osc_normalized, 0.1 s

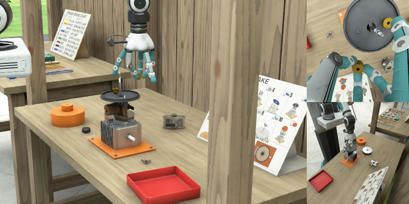R 532 -84 1015, 0 0 -100, 88 48 0, 16, tips 0 -16 146, 92 -30 144, 10 13 146, -9 12 147, -96 -32 142. Base. Camera 31 -1671 1395, 32 91 -28, 94 -33 0

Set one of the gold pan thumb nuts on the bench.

[0.157, -0.022, -0.083, 0.000, 0.002, -0.034, 0.98, 0.000, 0.000, 0.000, 0.000, 0.000, 0.000, 0.000, 0.000, 0.000, 0.000, 0.000, 0.000, 0.000, 0.000, 0.000, 0.000, 0.000, 0.000]
